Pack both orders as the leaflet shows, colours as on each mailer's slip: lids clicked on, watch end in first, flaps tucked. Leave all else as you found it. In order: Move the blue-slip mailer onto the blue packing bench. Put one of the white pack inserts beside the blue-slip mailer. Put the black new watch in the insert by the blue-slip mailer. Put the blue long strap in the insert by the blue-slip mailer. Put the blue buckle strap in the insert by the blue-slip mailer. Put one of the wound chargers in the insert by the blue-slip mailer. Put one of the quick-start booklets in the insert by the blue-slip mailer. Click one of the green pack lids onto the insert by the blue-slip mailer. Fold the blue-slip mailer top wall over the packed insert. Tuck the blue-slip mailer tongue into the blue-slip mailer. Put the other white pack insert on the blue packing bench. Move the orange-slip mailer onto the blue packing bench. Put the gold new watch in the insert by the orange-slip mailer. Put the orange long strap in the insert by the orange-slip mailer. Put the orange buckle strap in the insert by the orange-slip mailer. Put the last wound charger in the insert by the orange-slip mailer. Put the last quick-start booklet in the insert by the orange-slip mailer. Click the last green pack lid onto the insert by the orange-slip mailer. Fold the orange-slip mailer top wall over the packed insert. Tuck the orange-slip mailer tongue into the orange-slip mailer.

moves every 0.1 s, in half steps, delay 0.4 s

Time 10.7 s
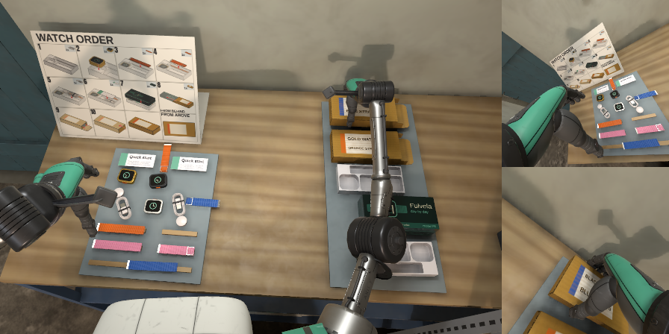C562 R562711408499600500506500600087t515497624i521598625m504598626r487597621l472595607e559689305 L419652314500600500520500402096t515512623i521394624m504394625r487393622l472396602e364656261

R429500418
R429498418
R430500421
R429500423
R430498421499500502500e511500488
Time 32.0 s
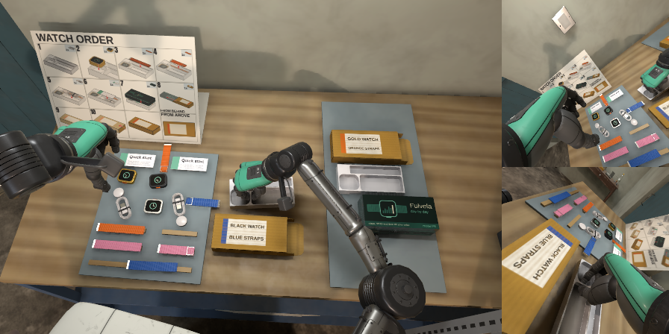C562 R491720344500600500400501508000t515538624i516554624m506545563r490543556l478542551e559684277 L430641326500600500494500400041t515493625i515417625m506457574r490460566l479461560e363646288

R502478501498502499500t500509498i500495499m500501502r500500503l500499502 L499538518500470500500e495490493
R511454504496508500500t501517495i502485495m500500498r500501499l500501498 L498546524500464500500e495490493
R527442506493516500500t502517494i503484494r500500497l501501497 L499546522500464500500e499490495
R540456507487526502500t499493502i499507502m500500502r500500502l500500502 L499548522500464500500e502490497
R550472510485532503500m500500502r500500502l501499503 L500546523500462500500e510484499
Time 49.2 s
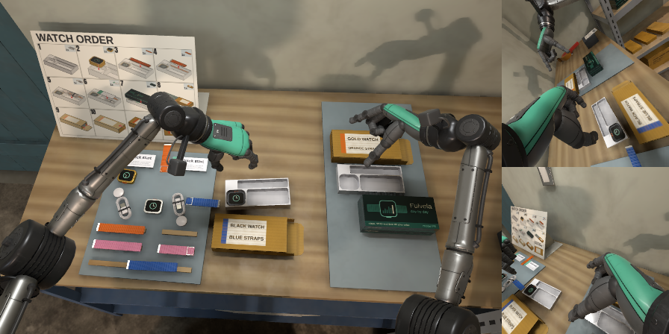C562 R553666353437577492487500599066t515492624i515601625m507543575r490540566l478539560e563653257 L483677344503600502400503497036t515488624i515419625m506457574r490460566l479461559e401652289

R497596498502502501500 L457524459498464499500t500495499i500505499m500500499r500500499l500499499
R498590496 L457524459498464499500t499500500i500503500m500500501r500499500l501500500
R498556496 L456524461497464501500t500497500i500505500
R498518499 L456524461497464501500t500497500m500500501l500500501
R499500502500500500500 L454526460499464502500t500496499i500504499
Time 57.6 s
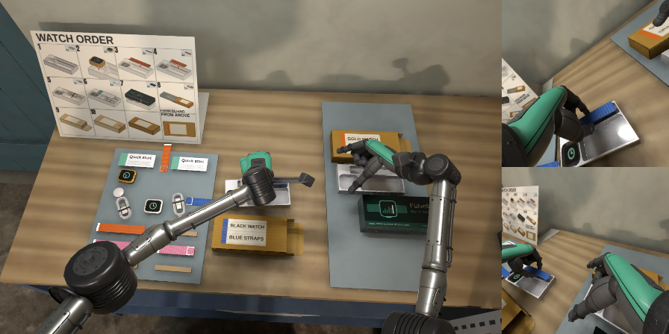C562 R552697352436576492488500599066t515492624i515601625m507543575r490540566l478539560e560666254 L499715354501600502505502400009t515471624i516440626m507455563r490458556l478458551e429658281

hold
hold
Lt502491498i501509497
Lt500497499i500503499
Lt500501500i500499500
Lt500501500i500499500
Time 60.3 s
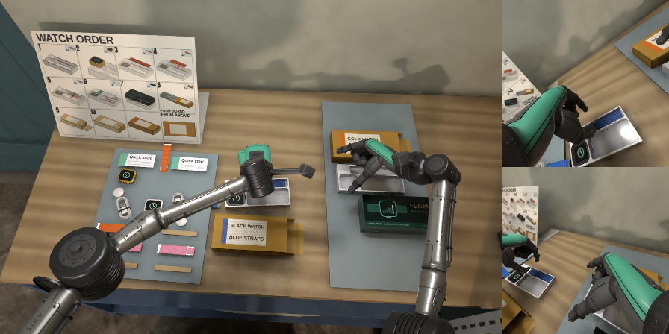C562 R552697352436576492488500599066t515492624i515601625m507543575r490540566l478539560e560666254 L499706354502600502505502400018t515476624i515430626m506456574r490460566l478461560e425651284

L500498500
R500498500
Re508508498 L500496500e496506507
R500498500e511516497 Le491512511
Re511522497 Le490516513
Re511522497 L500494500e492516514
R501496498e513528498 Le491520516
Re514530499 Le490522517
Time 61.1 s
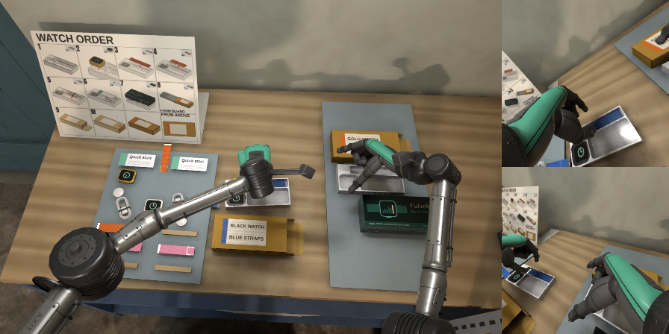C562 R552697352436576492488500599066t515492624i515601625m507543575r490540566l478539560e561666254 L499706354502600502505502400018t515476624i515430626m506456574r490460566l478461560e425651285

Re513532501 Le492526518
Re512534502 Le492526518
Re514534503 Le494528519
R500496500e514534503 Le494528519
Re513534505 Le494528519
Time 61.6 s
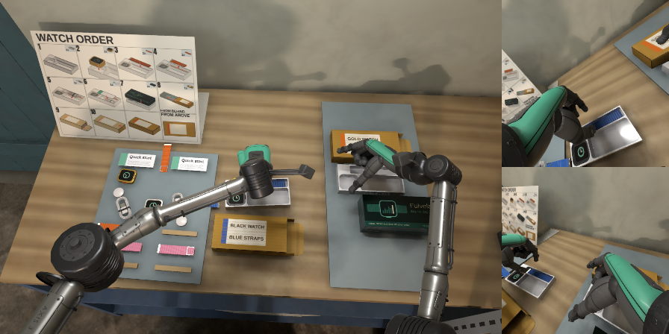C562 R552697352436576492488500599066t515492624i515601625m507543575r490540566l478539560e564673253 L498706354502600502506502400018t515476624i515430626m506456574r490460566l478461560e422657289

Re512534507 Le495528520
Re512536507 Le496530519
R500498500500500500500e511536509 L499500497e498530520
Re510536510 Le498530520
Re510536510 Le501530519
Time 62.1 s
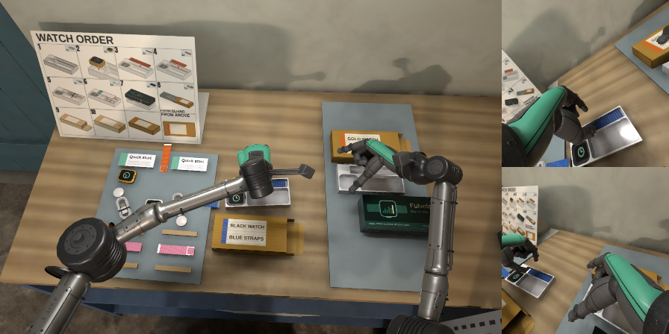C562 R552697352436576492488500599066t515492624i515601625m507543575r490540566l478539560e568682254 L499706354502600502506502400018t515476624i515430626m506456574r490460566l478461560e420664294

R500500500e509534512 L500500500e501530519
Re507528511 Le503524515
Re507522508 Le503518511
R500498500e503516506 L501500498e502514508
R500502500e501514505 Le501512505
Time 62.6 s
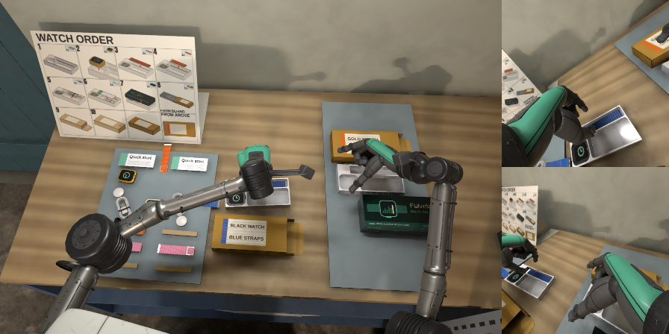C562 R552697352436576492488500599066t515492624i515601625m507543575r490540566l478539560e571692256 L498706354502600502506502400018t515476624i515430626m506456574r490460566l478461560e419673300

R500502500e501510503
hold
hold
hold
Lt500501500i500498500
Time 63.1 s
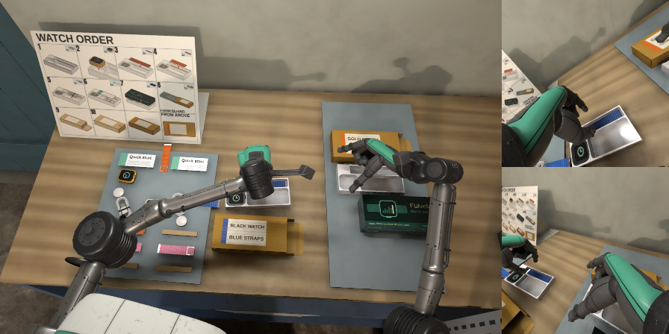C562 R552697352436576492487500599066t515492624i515601625m507543575r490540566l478539560e572698259 L499706354502600502506502400018t515476624i515430626m506456574r490460566l478461560e419678303

Lt500509502i499489502
Lt500522502i500477501
Lt500530499i500474499
Lt500526496i500476496
Li500486497
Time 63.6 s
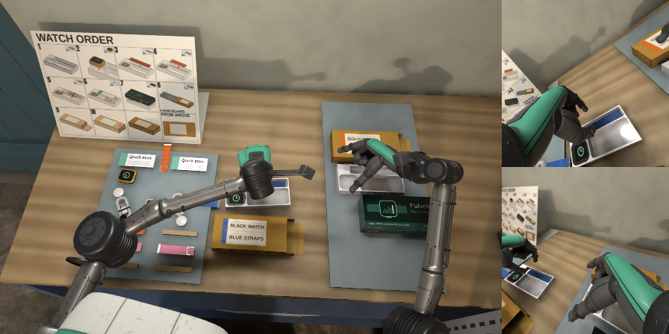C562 R552697352436576492487500599066t515492624i515601625m507543575r490540566l478539560e572698259 L499706354502600502506502400018t515476624i515430626m506456574r490460566l478461560e419678303

Lt500507498
hold
hold
hold
hold
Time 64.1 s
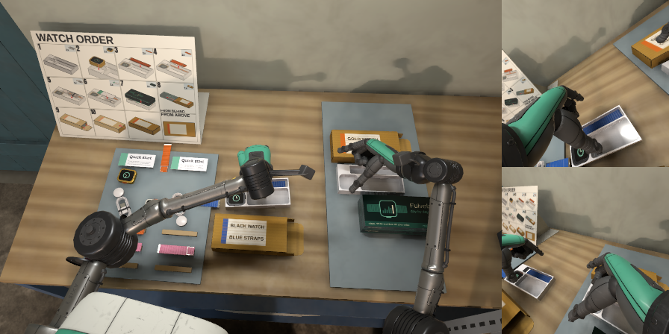C562 R552697352436576492487500599066t515492624i515601625m507543575r490540566l478539560e572698259 L499706354502600502506502400069t515510623i515396624m506456574r490460566l478461560e419678303

hold
L492500498500516500500t500491502i500503501e475488507
L486500497499532502500t500486502i500509501e453488510
L482498495499538502500t500485500i500512501e451498509
L483500493500538500500t500488495i500509500e452508507
L482500495500536500500t500490488i500505498
L482500495500536500500t501489484i500506490
L484498496498538499500t501491487i501510483
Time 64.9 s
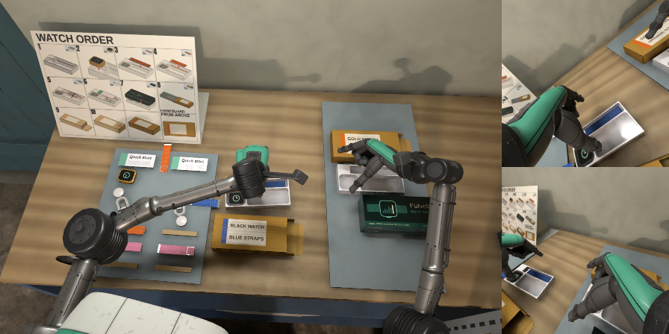C562 R552697352436576492487500599066t515492624i515601625m507543575r490540566l478539560e572698259 L497706353502600501491502400057t515502625i515404626m506456574r490460566l478461560e414677304

L485500494498538499500t501489493i501510484
L485500494500538500500t501491497i501510491
L484498496500538500500t500496499i501509497
L482500495498536499500t500499500i500503500
L483500493498536499500i500503500
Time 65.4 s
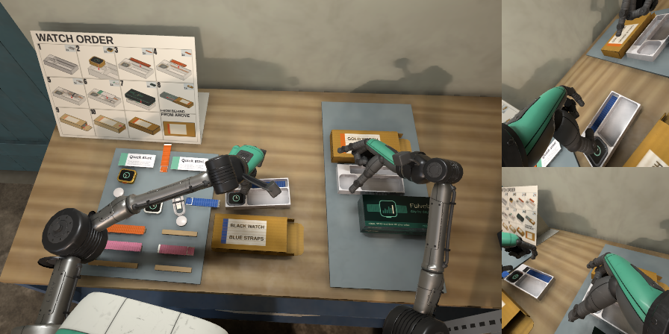C562 R552697352436576492487500599066t515492624i515601625m507543575r490540566l478539560e572698259 L492707352502600500457501410031t516484608i516420613m506456574r490460566l478461560e403679305

L484500496500536500500t500499500
L484498496500538500500
L484498496500538500500i500503499e483502497
L485500494500536500500i500501500
L484500496500536500500
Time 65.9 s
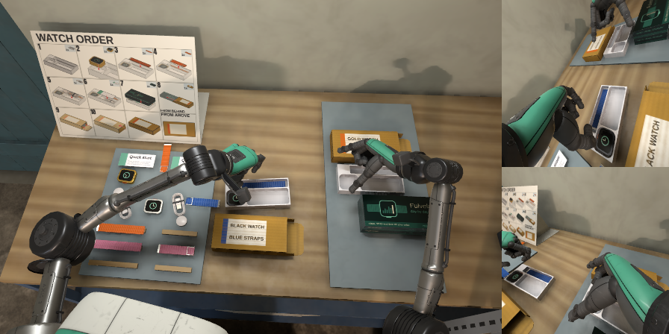C562 R552697352436576492487500599066t515492624i515601625m507543575r490540566l478539560e572698259 L488707350502600500428501430020t517478607i517429608m506456574r490460566l478461560e394683305

L484500496499538502500i500499500
L484500496499538502500
L485498494500538500500
L483498493500536500500
L483500493500536500500
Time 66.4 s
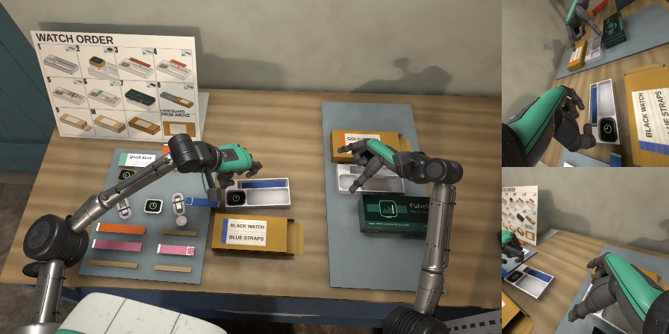C562 R552697352436576492487500599066t515492624i515601625m507543575r490540566l478539560e572698259 L484707349501600499409501459018t516477606i517431608m506456574r490460566l478461560e390685304

L485500494500538500500
L484500496500538500500
L484500496499536502500
L485498494499536502500
L485498494500538500500
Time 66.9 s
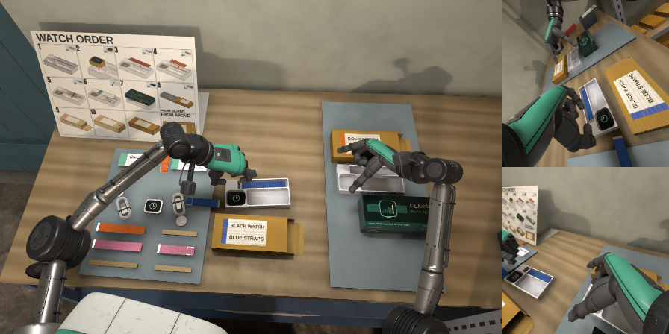C562 R552697352436576492487500599066t515492624i515601625m507543575r490540566l478539560e572698259 L480707348501600499400501493018t516477606i517430607m506456574r490460566l478461560e391686304

L484500496500538500500
L484500496500538500500
L483498493500536500500
L485498494502536501500e519484504
L485498494501538503500e520478502
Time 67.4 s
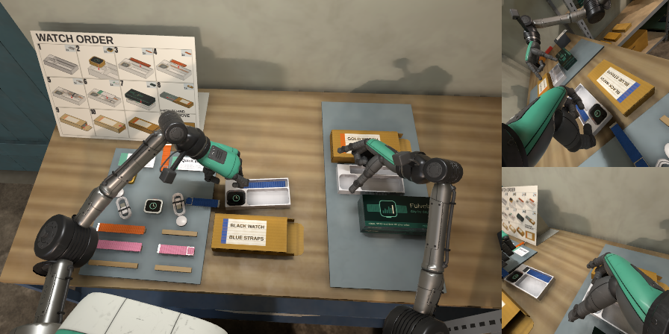C562 R552697352436576492487500599066t515492624i515601625m507543575r490540566l478539560e572698259 L475707346500600499404501528018t516477606i517430607m506456574r490460566l478461560e395686305

L484500496499538502500e520474502
L484500496500536500500e518474501
L482498495500536500500e516472500
L483498493500538500500e521472500
L485500494499538502500e523472497
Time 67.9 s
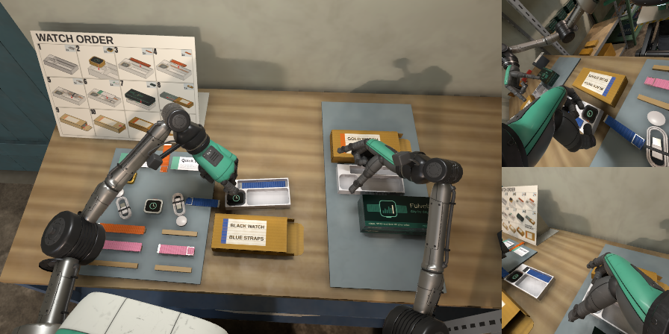C562 R552697352436576492487500599066t515492624i515601625m507543575r490540566l478539560e572698259 L471706345500600499420500560018t516477606i517430607m506456574r490460566l478461560e400683305

L485500494501536503500e522472499
L485500494502536501500e520476498
L482498495500536500500e523482497
L482498495500538500500e523480497
L485502494500538500500e519466495
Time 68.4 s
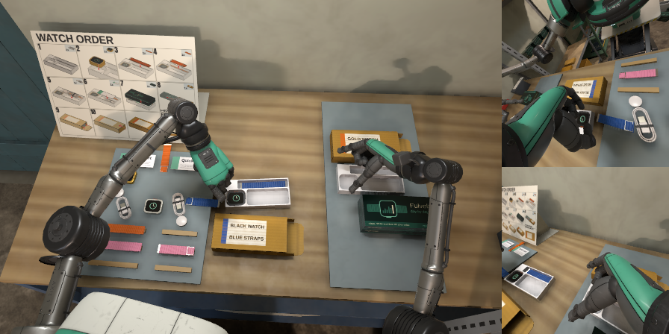C562 R552697352436576492487500599066t515492624i515601625m507543575r490540566l478539560e572698259 L467706344500600499445500584018t516477606i517430607m506456574r490460566l478461560e405675305

L485502494500538500500e518454492
L485500494502536501500e519448490
L482504495502536501500e519456490
L484512496500534500500e519468490
L488530498499528502500e509500496
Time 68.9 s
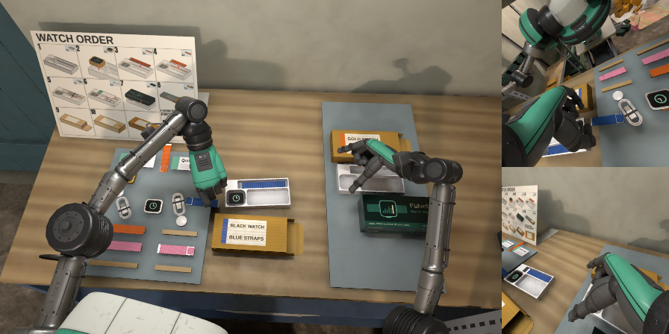C562 R552697352436576492487500599066t515492624i515601625m507543575r490540566l478539560e572698259 L463707342500600500478500597018t516477606i517430607m506456574r490460566l478461560e410669304

L492544498499518502500e498524503
L494534499500508500500
hold
hold
L501498498
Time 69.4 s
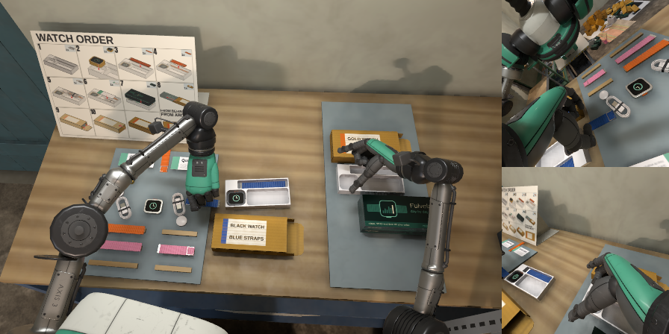C562 R552697352436576492487500599066t515492624i515601625m507543575r490540566l478539560e572698259 L459711341499600500508500600018t516477606i517430607m506456574r490460566l478461560e414660302

hold
hold
L501526503498502499500
L501548505e510538506
L502546504499502502500e507540504
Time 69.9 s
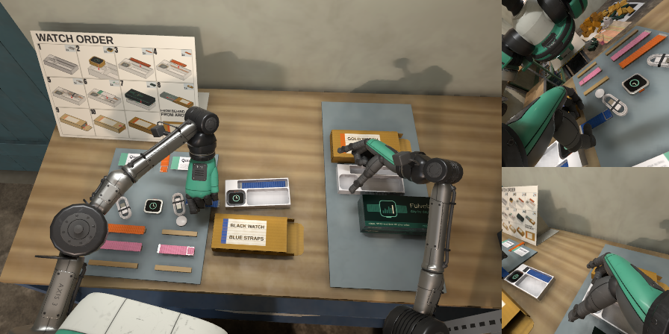C562 R552697352436576492487500599066t515492624i515601625m507543575r490540566l478539560e572698259 L459714341500600500509500600018t516477606i517430607m506456574r490460566l478461560e413662303

L502530501e502526504
L500524500e499518502
L500520500e497516501
L498512499
hold
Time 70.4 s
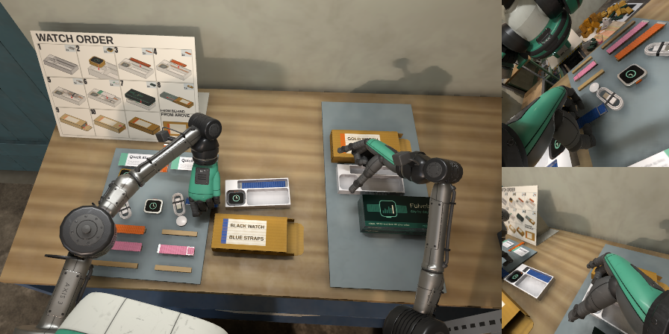C562 R552697352436576492487500599066t515492624i515601625m507543575r490540566l478539560e572698259 L459722342500600499511501599018t516477606i517430607m506456574r490460566l478461560e415668303

hold
L500506500t501499500i500499501
L499506502
hold
Lt501500501
Li500499502
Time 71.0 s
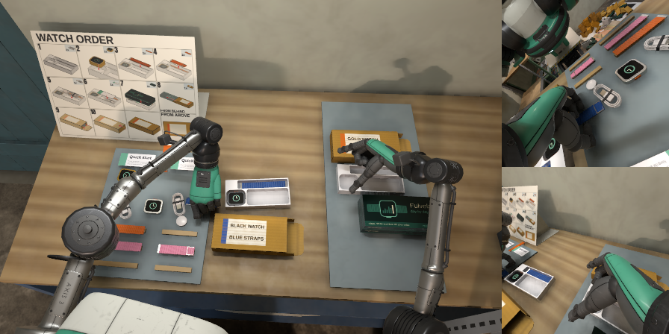C562 R552697352436576492487500599066t515492624i515601625m507543575r490540566l478539560e572698259 L459726342499600499511501599018t516477606i517431607m506456574r490460566l478461560e414671304

Li499499502
Lt501497501i500502502
Lt501495500i500504501
hold
Li500505500
hold
Lt500499500i501505500
Lt500499501i500504501
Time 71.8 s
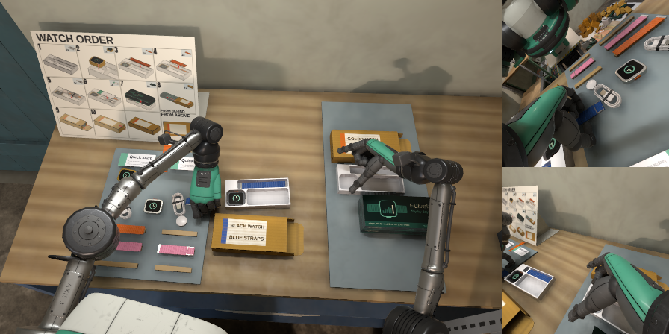C562 R552697352436576492487500599066t515492624i515601625m507543575r490540566l478539560e572698259 L459725342499600499511501599016t517474607i517431607m506456574r490460566l478461560e415672304

Lt500498501i500504501
Lt500497501i500504501
Lt500497500i500505501
Lt500500499i500501500
Lt500498498i500503498m500500499r500499499l501500499
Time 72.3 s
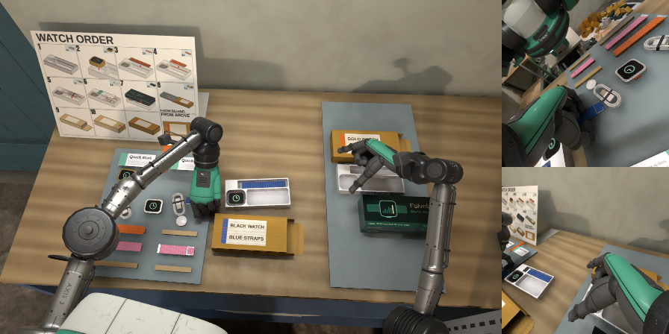C562 R552697352436576492487500599066t515492624i515601625m507543575r490540566l478539560e572698259 L459726342499600499511501599010t518471606i518436607m506456574r490460566l478461560e415672304

Lt500497498m500500497r500500497l501499497
L499496502i500504499
L499484502m500500497r500500497l501500497
L500466500i501504499m500500497r500500497l500500498e502476497
L503452499501496498500m500500497l500500498e505462496
L508456502501484498500m500500497r500500497l500500498e502476497
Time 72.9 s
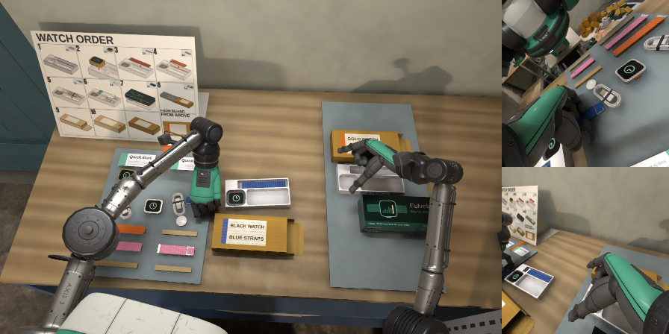C562 R552697352436576492487500599066t515492624i515601625m507543575r490540566l478539560e572698259 L459726342499600499511501599008t517469606i518437607m507456573r490460565l479461558e415672304

L512472502500470500500e495502501
L514486503498462499500m500500497r500499498l500499498
L515492506498462499500
L516498504500462500500
L517498503500462500500i500504498m500499499r499499499l500499499
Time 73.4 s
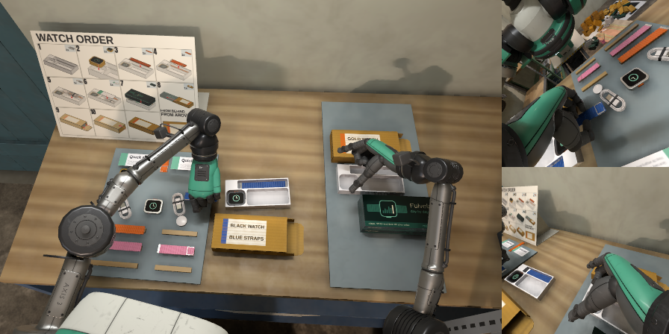C562 R552697352436576492487500599066t515492624i515601625m507543575r490540566l478539560e572698259 L460717342500600500506500600008t517469606i518437608m507456568r490460560l479460555e415666303

L514498503500462500500
L516500504501462498500
L516500504501462498500
L516500504500462500500
L516500504501462498500
